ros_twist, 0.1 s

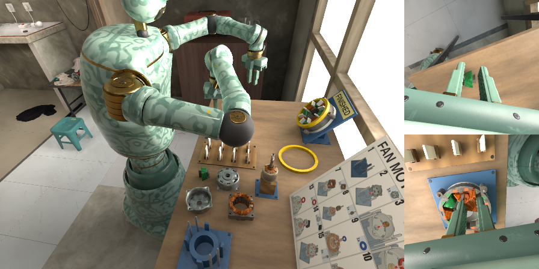R 369 -54 113, 0 -2 -100, -100 8 -1, 18. L 532 221 100, 0 0 -100, 71 -71 0, 24. Base. Camera 357 -752 593, -7 76 -64, 100 4 -7

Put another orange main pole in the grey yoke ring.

right_twist: {linear: {x: -0.021, y: 0.134, z: -0.068}, angular: {x: -0.04, y: 0.00, z: -0.22}}
right_gripper: {position: 0.000}
left_twist: {linear: {x: 0.000, y: 0.000, z: 0.000}, angular: {x: 0.00, y: 0.00, z: 0.00}}
left_gripper: {position: 0.024}
cmd_vel: {linear: {x: 0.000, y: 0.000}, angular: {z: 0.00}}
